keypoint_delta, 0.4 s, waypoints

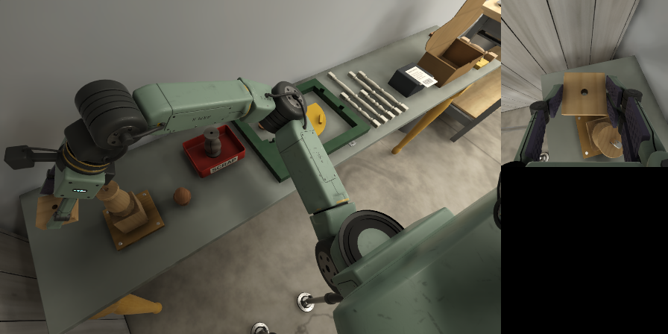R -318 436 174, -63 75 -22, -34 0 94, 57. Base. Camera 690, 7 85 53, 100 -8 0

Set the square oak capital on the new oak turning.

R533485576525499485506499454 B500500500
